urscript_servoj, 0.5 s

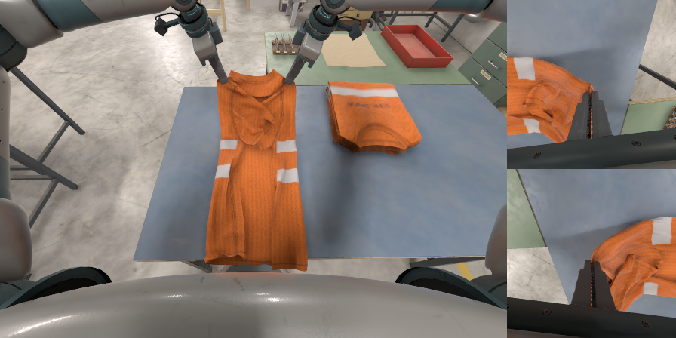R joints 110 33 -109 95 98 -61 -13, 708 -118 982, 28 22 -93, -93 29 -21, 3. L joints 101 31 -95 92 91 -72 -16, 712 99 982, 26 -21 -94, 95 23 21, 4. Torso joints 639. Base. Head 0 57. Camera 126 0 1351, 54 0 -84, 0 -100 0
servoj([1.9125, 0.5690, -1.9000, 1.6599, 1.7045, -1.0666, -0.2353]) # right
rq_move(249) # right
servoj([1.7589, 0.5418, -1.6605, 1.6144, 1.5937, -1.2527, -0.2725]) # left
rq_move(247) # left
set_torso([0.639])
set_base([0.000, 0.000, 0.0000])
set_head([0.0003, 0.9989])

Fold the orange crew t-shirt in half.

servoj([1.9808, 0.6301, -1.8912, 1.8339, 1.6076, -1.0512, -0.1312]) # right
rq_move(251) # right
servoj([1.8108, 0.6050, -1.6425, 1.7966, 1.5223, -1.2486, -0.1743]) # left
rq_move(252) # left
